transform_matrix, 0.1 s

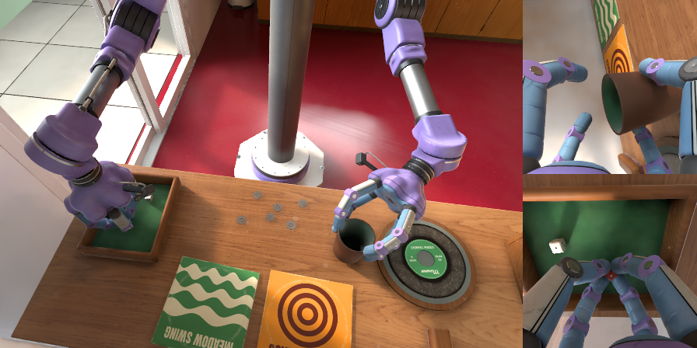R 590 -620 40, 0 0 -100, 38 -93 0, 10, tips 0 -12 179, 15 0 179, 0 18 180, -15 0 179. L 805 -131 90, 41 -85 -34, -75 -10 -65, 97, tips 0 64 179, 53 0 179, 0 -53 179, -56 -4 179. Camera 995 -389 711, -54 15 -83, 27 96 0
right matrix: 0.927 0.376 0.002 0.590 0.376 -0.927 -0.001 -0.620 0.001 0.002 -1.000 0.040; gripper: 0.010; thumb: 0.000 -0.012 0.179; index: 0.015 0.000 0.179; middle: 0.000 0.018 0.180; ring: -0.015 0.000 0.179
left matrix: -0.520 -0.750 0.409 0.805 -0.524 -0.098 -0.846 -0.131 0.675 -0.654 -0.343 0.090; gripper: 0.097; thumb: 0.000 0.064 0.179; index: 0.053 0.000 0.179; middle: 0.000 -0.053 0.179; ring: -0.056 -0.004 0.179

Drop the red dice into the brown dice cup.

right matrix: 0.911 0.413 0.013 0.609 0.413 -0.911 0.000 -0.593 0.012 0.005 -1.000 0.066; gripper: 0.000; thumb: 0.000 -0.002 0.174; index: 0.002 0.000 0.171; middle: 0.000 0.002 0.171; ring: -0.001 0.000 0.171
left matrix: -0.520 -0.750 0.409 0.805 -0.525 -0.097 -0.846 -0.131 0.674 -0.654 -0.343 0.090; gripper: 0.080; thumb: 0.000 0.061 0.178; index: 0.050 0.000 0.178; middle: 0.000 -0.050 0.178; ring: -0.051 0.002 0.178
